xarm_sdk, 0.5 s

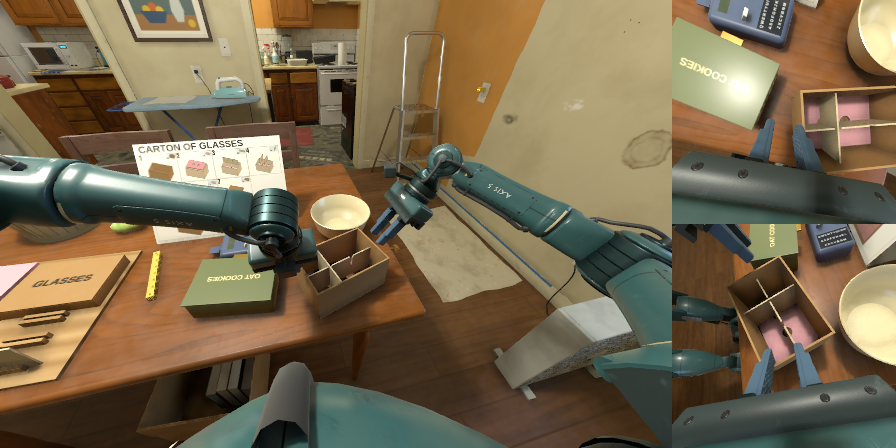R 486 -181 903, -6 58 -81, 100 7 -2, 28. L 431 37 888, 35 4 -94, 10 -99 0, 27. Base. Head -9 40. Camera 113 -14 1267, 76 -12 -64, -16 -99 0
right.set_servo_cartesian([485.8, -180.7, 902.8, -178.3, -35.8, 93.3])
right.set_gripper_position(219)
left.set_servo_cartesian([430.7, 36.6, 888.3, -179.8, -20.7, 5.8])
left.set_gripper_position(208)
base.move(0.0, 0.0, 0.0)
head.move(-9.4, 39.9)

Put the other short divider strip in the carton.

right.set_servo_cartesian([474.2, -221.8, 923.5, -177.0, -32.7, 70.0])
right.set_gripper_position(482)
left.set_servo_cartesian([420.2, 158.7, 886.3, -179.5, -20.3, -13.8])
